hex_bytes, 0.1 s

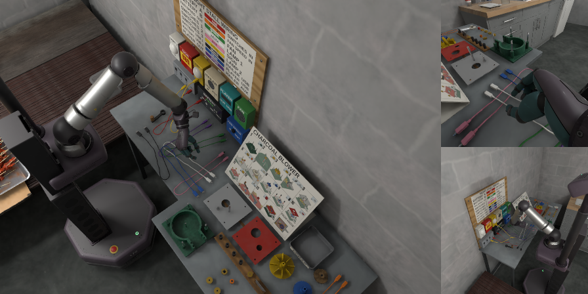R -92 1551 853, 56 79 -26, -43 0 -90, 10, tips 15 29 124, 15 65 126, 6 44 74, -10 41 66, -22 39 60. Base. Camera 1634, 1 87 50, 100 -1 0

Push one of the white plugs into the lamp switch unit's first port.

81281B8B07A77FF871E57800800800800800800800800800800800800800800800800800800
